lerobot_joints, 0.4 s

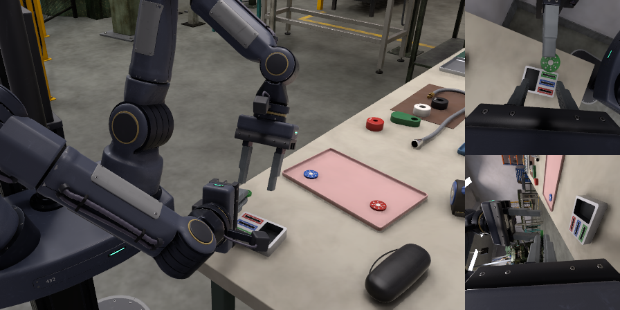R joints -27 59 6 83 62 65 141, 365 240 132, -49 84 -25, 17 -18 -97, 4. L joints 25 -4 -3 118 11 58 82, 339 301 130, 22 -40 -89, -89 -46 -1, 50. Torso joints 440. Camera 926 -205 638, -69 52 -50, 61 80 0
{"right_j1.pos": -26.8, "right_j2.pos": 59.0, "right_j3.pos": 5.9, "right_j4.pos": 83.3, "right_j5.pos": 62.2, "right_j6.pos": 65.3, "right_j7.pos": 141.0, "right_grip.pos": 4, "left_j1.pos": 24.6, "left_j2.pos": -4.4, "left_j3.pos": -3.4, "left_j4.pos": 117.8, "left_j5.pos": 11.1, "left_j6.pos": 57.8, "left_j7.pos": 82.1, "left_grip.pos": 45, "t1.pos": 440.2}

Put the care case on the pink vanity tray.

{"right_j1.pos": -33.1, "right_j2.pos": 54.8, "right_j3.pos": 1.3, "right_j4.pos": 81.3, "right_j5.pos": 52.9, "right_j6.pos": 62.5, "right_j7.pos": 142.3, "right_grip.pos": 0, "left_j1.pos": 22.8, "left_j2.pos": 7.4, "left_j3.pos": -2.0, "left_j4.pos": 113.2, "left_j5.pos": 5.4, "left_j6.pos": 52.2, "left_j7.pos": 81.9, "left_grip.pos": 33, "t1.pos": 440.2}
